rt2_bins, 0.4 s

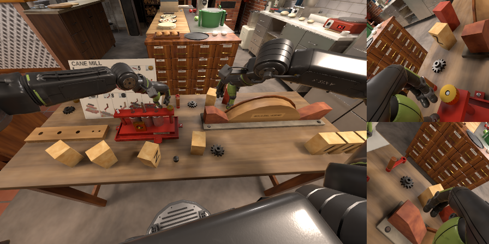R 437 -268 1005, 0 0 -100, 100 0 0, 56, tips 15 11 124, 24 83 126, 6 82 125, -10 40 66, -21 39 59. L 549 -33 940, 7 -8 -99, -58 81 -11, 15, tips 15 -27 124, 24 -56 125, 6 -57 125, -10 -40 66, -21 -39 60. Base. Camera 98 -20 1318, 64 -15 -76, -23 -97 0

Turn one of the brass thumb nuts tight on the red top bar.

0 128 128 128 128 128 128 106 128 128 128 128 128 128 128 128 128 128 128 128 128 128 128 128 128 128 128 128 128 234 129 126 128 128 130 128 128 131 128 128 128 128 128 128 128 128 128 128
